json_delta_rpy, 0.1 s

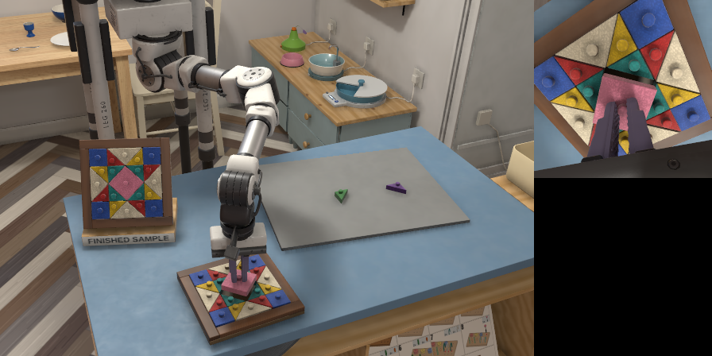R 875 -12 61, -1 1 -100, -26 -97 -1, 11. Base. Camera 1786 -343 936, -77 33 -54, 39 92 1

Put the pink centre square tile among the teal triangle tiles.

{"arm": {"position": {"x": 0.3, "y": -0.5, "z": -3.8}, "grip": 0.00}}
